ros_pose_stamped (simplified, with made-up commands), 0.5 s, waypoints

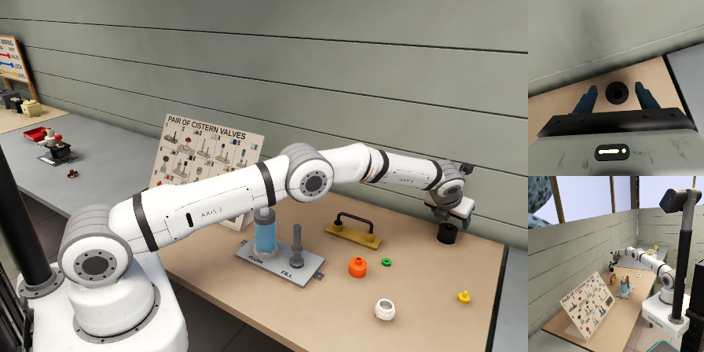R 934 -92 73, 57 15 -81, 25 -97 -1, 69. Base. Camera 97 -591 679, 40 78 -48, 88 -46 -3
pose: {position: {x: 0.9338, y: -0.0922, z: 0.0731}, orientation: {x: -0.944, y: -0.118, z: -0.305, w: 0.042}}
gripper: {position: 0.0693}
base: {forward: 0.0000, left: 0.0000, turn_left: 0.000}

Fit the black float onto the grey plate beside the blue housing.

pose: {position: {x: 0.9309, y: -0.0927, z: 0.0298}, orientation: {x: -0.944, y: -0.116, z: -0.307, w: 0.040}}
base: {forward: -0.0002, left: 0.0000, turn_left: 0.000}
